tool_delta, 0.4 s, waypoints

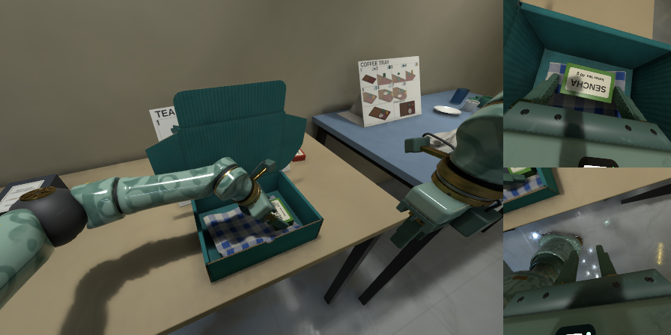R 272 297 191, -2 100 5, 94 0 34, 34. L 64 436 360, 56 79 24, 39 0 -92, 99. Base. Head 0 38. Camera 472, 0 61 79, 100 0 0

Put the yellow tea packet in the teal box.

R500499500 L534499449 B500500500
